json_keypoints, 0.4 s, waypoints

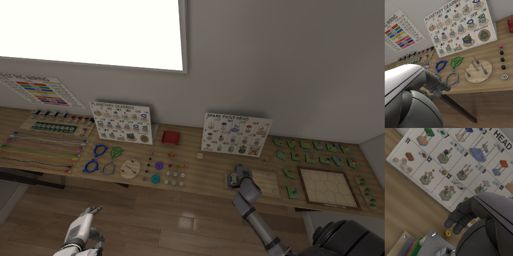R 264 -360 110, -2 -6 -100, 81 -59 2, 65, tips 15 7 124, 24 86 125, 5 86 125, -11 40 65, -27 38 58. L 369 320 271, 0 0 -100, -100 0 0, 96, tips 15 12 123, 26 -105 124, 5 -106 125, -16 -106 122, -40 -102 103. Base. Head -28 58. Camera 221 -32 961, 47 -25 -85, -47 -88 0
{"right": {"points": [267.2, -352.4, 230.0, 230.3, -335.0, 109.5, 298.4, -385.2, 111.1], "thumb": [15.1, 6.9, 124.4], "index": [24.1, 86.5, 125.4], "middle": [5.0, 86.5, 125.4], "ring": [-11.4, 40.4, 65.0], "little": [-27.1, 37.9, 58.4]}, "left": {"points": [369.2, 319.7, 391.2, 311.2, 319.7, 271.2, 427.2, 319.7, 271.2], "thumb": [15.0, 12.0, 123.1], "index": [25.9, -105.4, 124.4], "middle": [5.0, -106.2, 125.3], "ring": [-16.1, -106.3, 121.7], "little": [-39.7, -102.0, 103.2]}, "base": [0.0, 0.0, 0.000], "head": [-0.488, 1.013]}

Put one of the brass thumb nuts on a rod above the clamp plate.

{"right": {"points": [266.8, -352.2, 263.1, 229.1, -334.3, 142.5, 298.6, -385.6, 144.2], "thumb": [15.2, 5.8, 124.3], "index": [24.6, 87.3, 125.3], "middle": [5.0, 87.4, 125.3], "ring": [-11.6, 40.4, 65.3], "little": [-27.3, 37.4, 59.4]}, "left": {"points": [369.3, 319.6, 390.9, 311.3, 319.6, 270.9, 427.3, 319.6, 270.9]}}
